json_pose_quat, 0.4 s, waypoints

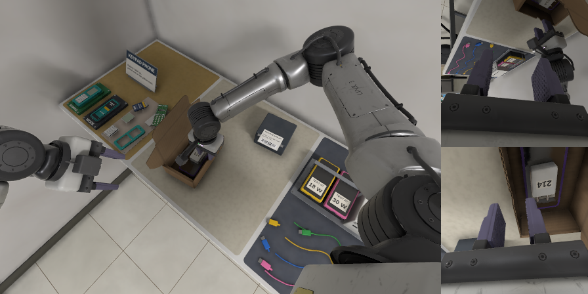R 441 -286 107, 0 0 -100, 99 15 0, 30. L 493 -48 311, -23 -43 -87, 49 -82 28, 54. Base. Head -52 61. Camera 200 -52 735, 30 -38 -87, -78 -62 0
{"right": {"position": [0.441, -0.286, 0.107], "rotation": [0.001, 0.652, 0.759, 0.001], "gripper": 0.030}, "left": {"position": [0.493, -0.048, 0.311], "rotation": [0.190, 0.941, 0.227, -0.167], "gripper": 0.054}, "base": [0.000, 0.000, 0.000], "head": [-0.902, 1.062]}

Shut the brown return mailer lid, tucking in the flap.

{"right": {"position": [0.437, -0.287, 0.108], "rotation": [-0.002, 0.657, 0.754, 0.003]}, "left": {"position": [0.523, -0.060, 0.259], "rotation": [0.311, 0.834, 0.370, -0.266]}, "base": [-0.001, 0.000, 0.000], "head": [-0.904, 1.060]}
